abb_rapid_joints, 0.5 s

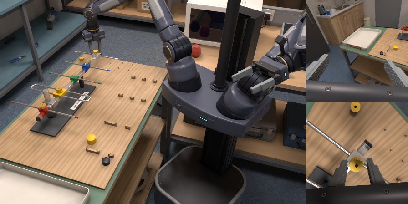R joints 106 28 51 82 -35 64 -120, 194 -664 149, -1 0 -100, -94 35 0, 37. L joints 2 -49 -18 132 32 46 91, 294 255 422, 84 -44 -31, -52 -81 -27, 110. Torso joints 550. Base. Camera 1077 577 972, -58 -53 -62, -68 73 1
T_ROB_R: MoveAbsJ [105.6,27.9,50.6,82.3,-34.7,64.0,-119.9], vmax, fine, tool0;
T_ROB_R: g_MoveTo 37.0;
T_ROB_L: MoveAbsJ [1.9,-48.9,-17.7,132.5,32.4,45.9,91.4], vmax, fine, tool0;
T_ROB_L: g_MoveTo 110.0;
Set_torso [550.4];
Set_base [0.0,0.0,0.0];

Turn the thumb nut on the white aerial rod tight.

T_ROB_R: MoveAbsJ [109.1,30.3,57.1,82.2,-39.1,65.8,-145.0], vmax, fine, tool0;
T_ROB_R: g_MoveTo 15.0;
